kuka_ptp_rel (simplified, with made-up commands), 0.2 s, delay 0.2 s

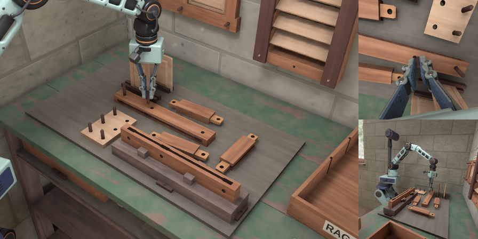R joints 30 41 0 79 0 61 -43, 531 -293 110, -1 1 -100, -22 97 1, 9. Torso joints 312. Base. Camera -476 -742 878, 74 25 -62, 33 -94 2

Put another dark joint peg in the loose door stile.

PTP_REL {A1 -0.07, A2 0.15, A3 0.00, A4 -0.25, A5 0.00, A6 0.10, A7 0.07}
GRIP(0.0)
